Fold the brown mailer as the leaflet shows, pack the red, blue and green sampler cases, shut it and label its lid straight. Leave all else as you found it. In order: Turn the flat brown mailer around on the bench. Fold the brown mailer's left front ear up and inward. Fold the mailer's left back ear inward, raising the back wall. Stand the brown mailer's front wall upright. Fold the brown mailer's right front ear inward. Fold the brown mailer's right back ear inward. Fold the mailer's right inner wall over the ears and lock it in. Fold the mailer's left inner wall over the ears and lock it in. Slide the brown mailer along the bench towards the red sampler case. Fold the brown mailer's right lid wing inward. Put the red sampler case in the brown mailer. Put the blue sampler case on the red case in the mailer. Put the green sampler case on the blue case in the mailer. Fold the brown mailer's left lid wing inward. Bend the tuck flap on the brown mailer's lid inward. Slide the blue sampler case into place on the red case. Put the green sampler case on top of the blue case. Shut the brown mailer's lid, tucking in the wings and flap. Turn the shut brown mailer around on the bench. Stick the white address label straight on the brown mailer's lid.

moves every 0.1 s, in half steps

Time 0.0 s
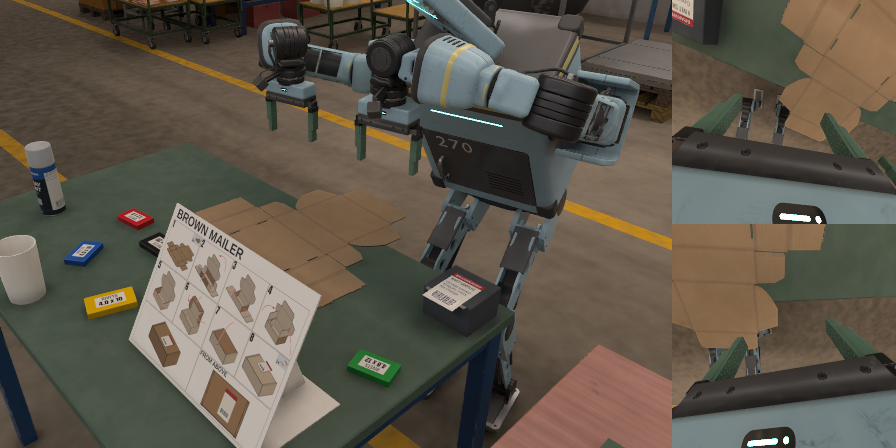C530 R475642599499600500419499559110e463614671 L526632530500600500419500558110e592588492

hold
B500501498
B500504493
B499509485
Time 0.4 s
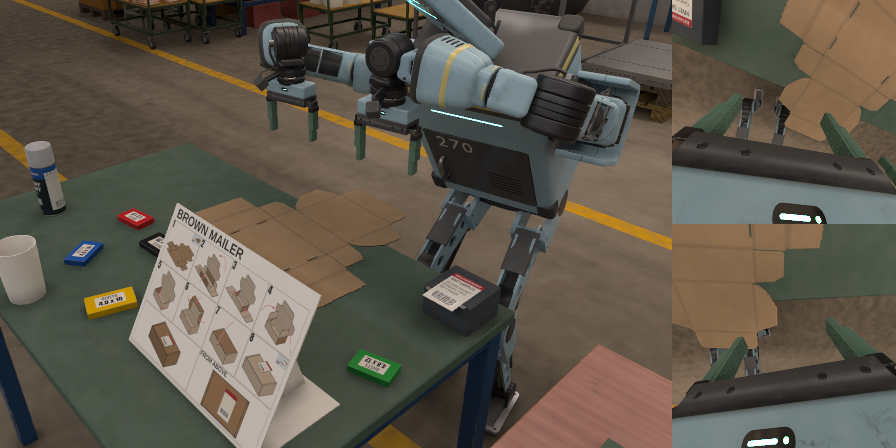C530 R475642600499600500420500560110e464614671 L526632530500600500419500559110e591588492

B499514478
B499518471
B499522464
B499525457
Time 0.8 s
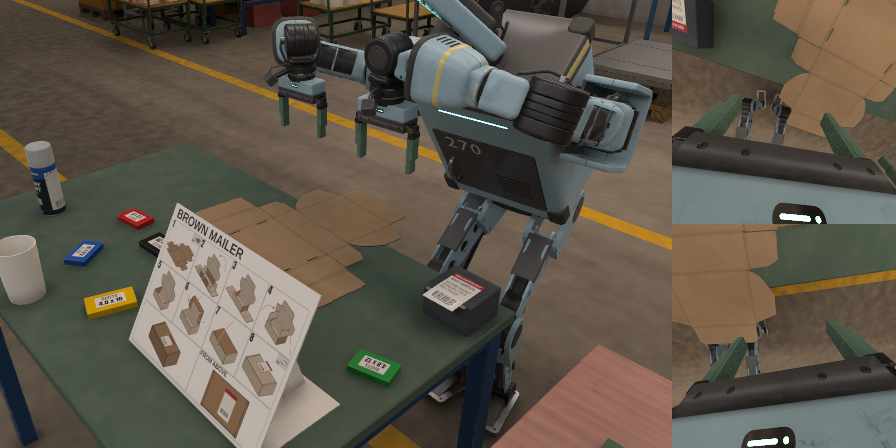C530 R482642607499600500426500567110e476614678 L526632533500600500425500567110e588588489

B499528453
B499531448
B500534444
B500536440
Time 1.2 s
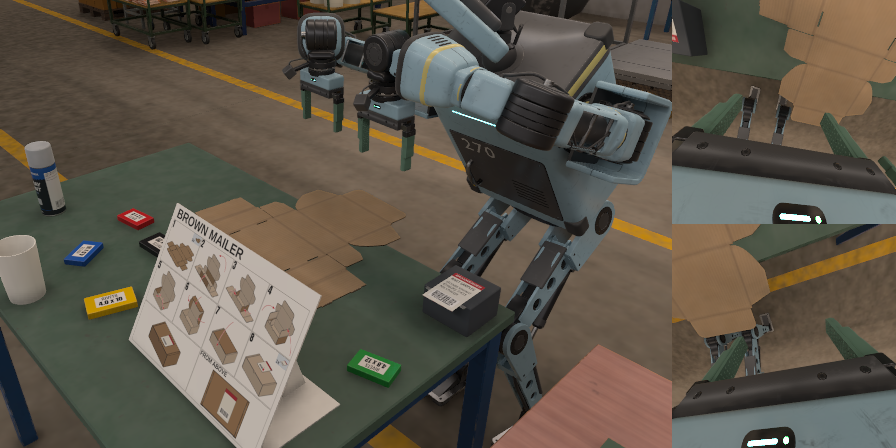C530 R494642618499600500438500578110e498614689 L525632538500600500437500578110e580588484

B499537438
B499538437
B499538437
B500538436
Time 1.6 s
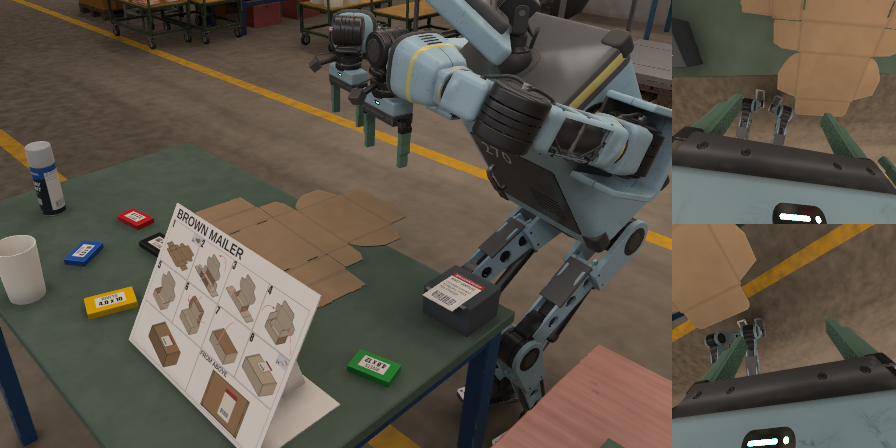C530 R511642628499600500454500589110e528614697 L526632543500600500453500588110e569588480

B500538437
B500537440
B499535443
B499532447
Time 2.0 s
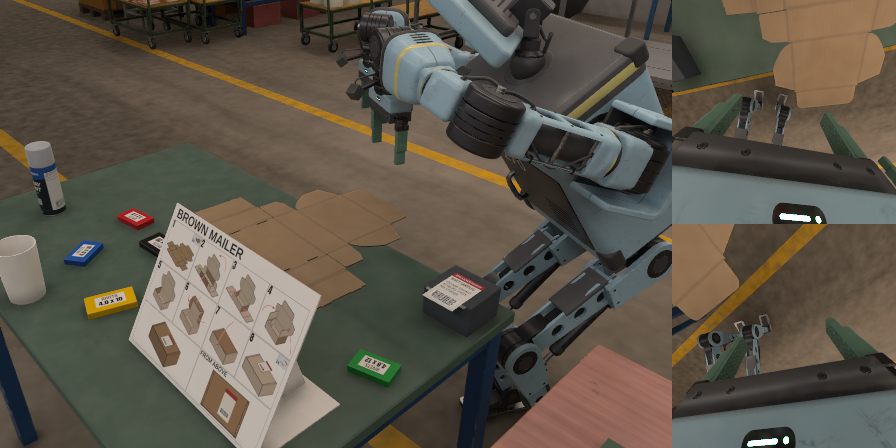C530 R527642634499600500470499595110e557614698 L528632547500600500469500595110e559588478

B499529451
B499526456
B499522462
B499519469
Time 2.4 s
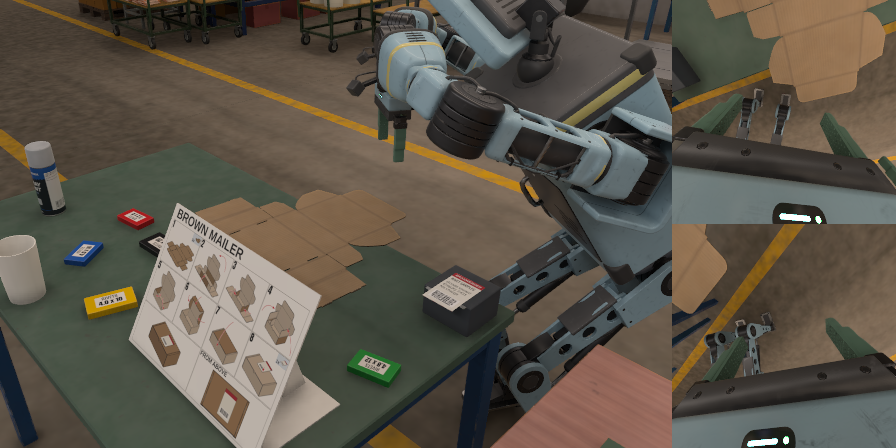C530 R540642636499600500482499598110e579614697 L529632551500600500481500598110e551588478

B499515475
B500510482
B500506490
hold
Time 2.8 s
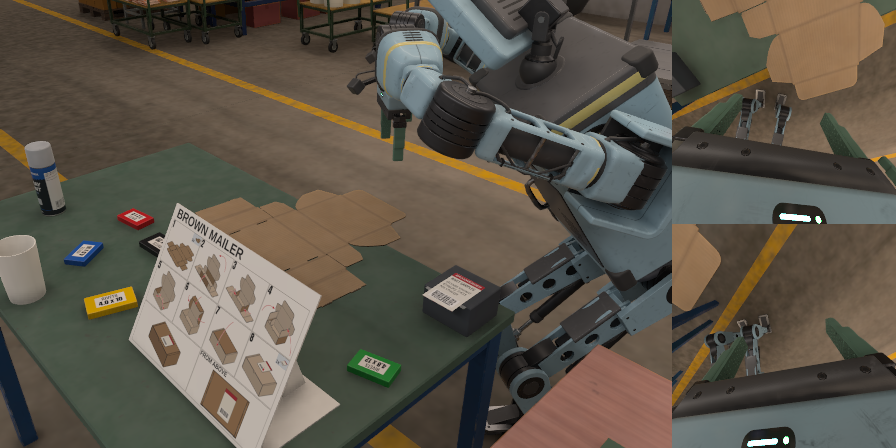C530 R544642637499600500487499599110e588614695 L530632552500600500486500599110e548588478

hold
hold
hold
hold
R486506479500510500500 L485492489504484498500
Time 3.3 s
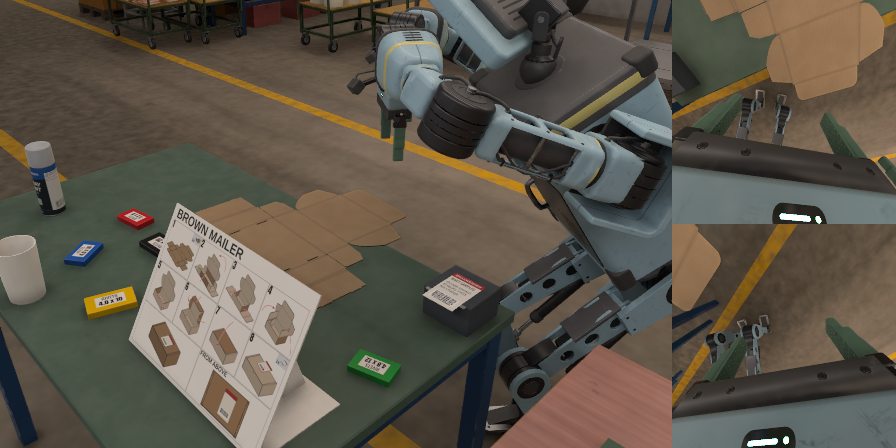C530 R544642637499600500487499599110e588614695 L530632552500600500486500599110e548588478

R472512461500520500500 L468484481508468495500
R465516453500524500500 L457482476509462493500
R465516453500524500500 L459482476509462493500
R467516453500524500500 L462480480509464493500
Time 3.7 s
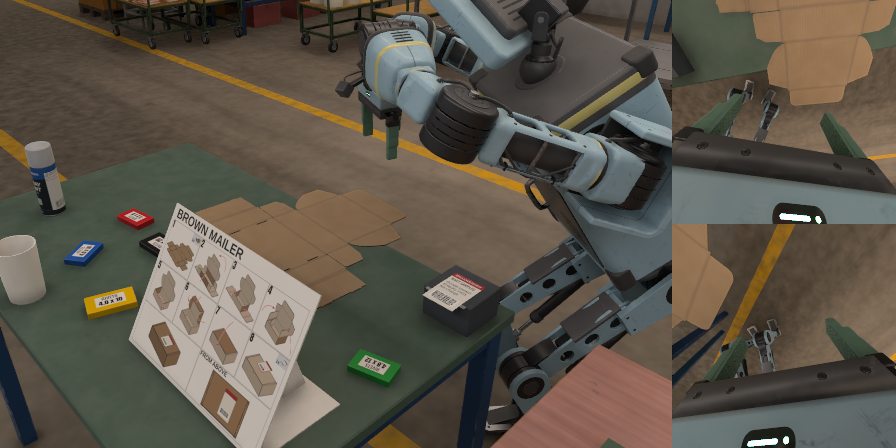C530 R538645628499600501503499600110e575614691 L522628547504600507461495592110e548589474

R467516453500524500500 L462480478509464493500
R467516453500524500500 L461482474509462493500
R465516453500524500500 L463482472509462491500
R465516455500524500500 L463482470509464491500
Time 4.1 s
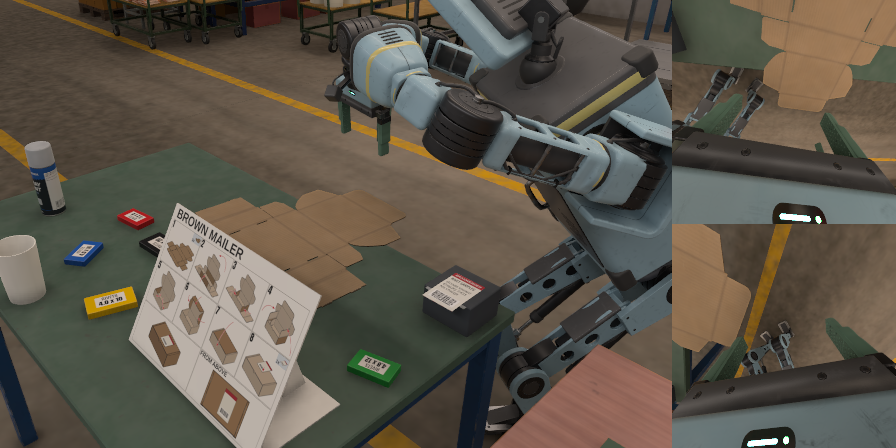C530 R530648618500600501521499598110e563614684 L514624542506599515437492577110e549589470

R467514455500524502500 L463484470509464493500
R467514453500524502500e454496464 L464484467509464493500
R467516453498524500500 L464482465509464491500
R465514453498524500500 L464482465509464491500
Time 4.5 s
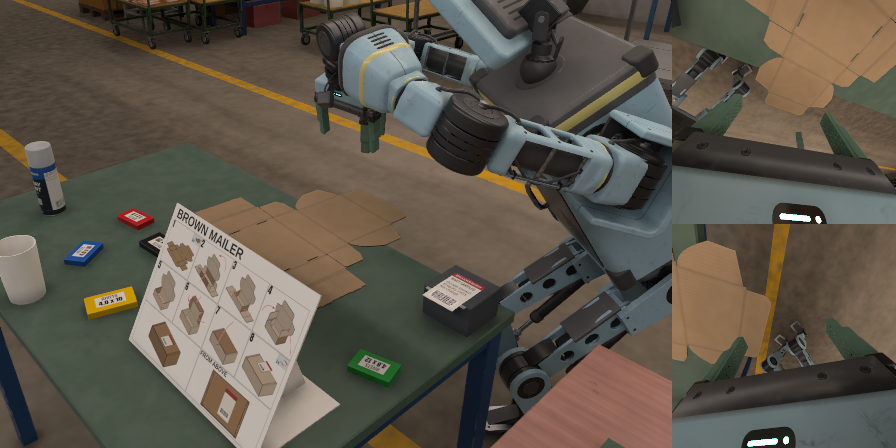C530 R523652608500600501538500592110e553614677 L506620535507597524418492557110e550590466

R465516455500524500500 L464482465509464491500e508494483
R465516453500524502500 L466482461509464491500
R467516453500524502500 L465482457511464491500
R467514455500524500500 L467484457511464489500
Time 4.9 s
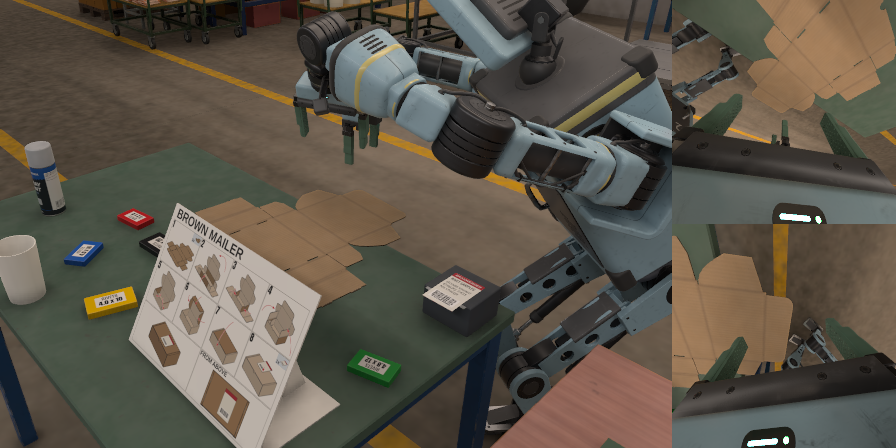C530 R516655598500600501555500584110e544616667 L499616526506594533405495532110e551589462

R467514455500524500500 L469484457511464489500
R467516455500524500500 L469484457511464489500
R465516453500524500500e471498457 L469484455511464489500
R465516453500524502500 L471486453511464489500
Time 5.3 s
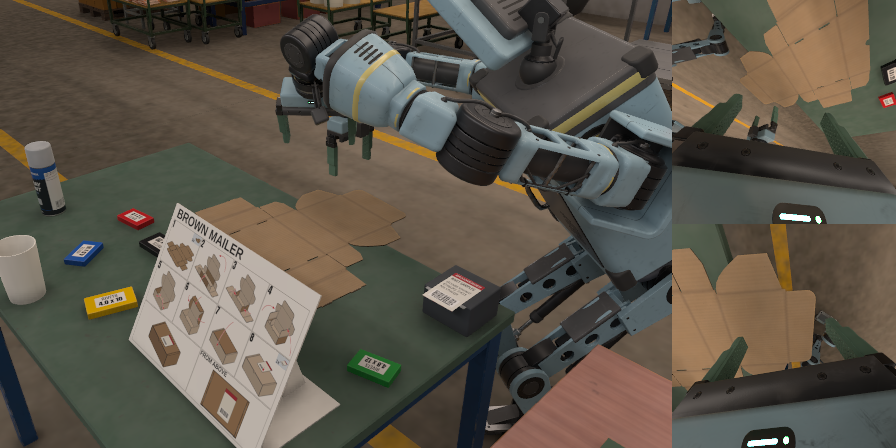C530 R510658589500600501567499574110e537616658 L493613518505591542400501509110e553590458

R465514453498524502500 L473486451511466489500
R467516455498522500500 L475488448511466489500
R467514455500524500500 L474486446511466489500
R467514453500524502500 L474486446513466489500
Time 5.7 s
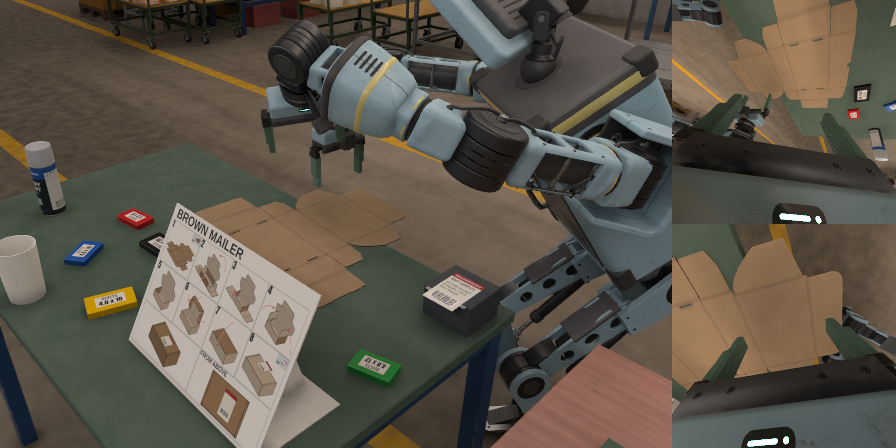C530 R501661578500600500581499559110e532617648 L487610506500586551403511480110e554591454

R465516453500524502500 L474486446513464489500
R465516453500524500500 L476488446513466489500
R465516453500524500500 L480488444513466487500
R465514453500524502500 L482488440515466486500
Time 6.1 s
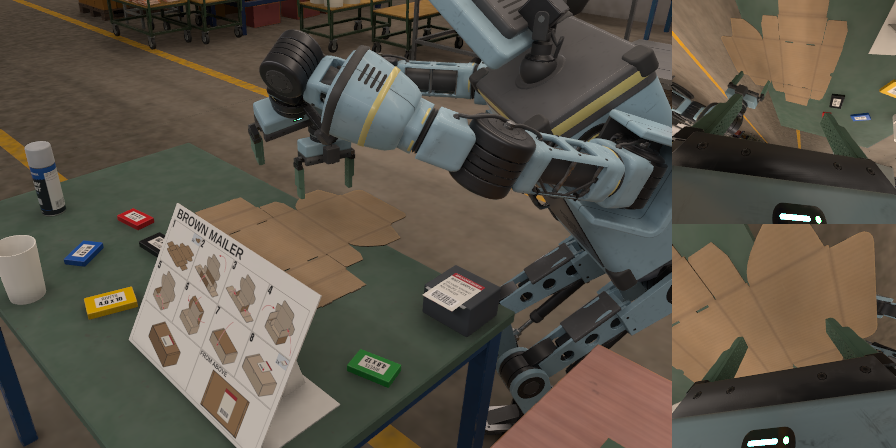C530 R494665568501600501590499543110e528619636 L482607494493581558412523458110e556592450

R467514455500524502500 L484488439515466486500
R467514455498524502500 L486490437515466488500
R465516453498524502500e490498445 L486490439515468488500
R465516453500524500500 L486490437515468486500
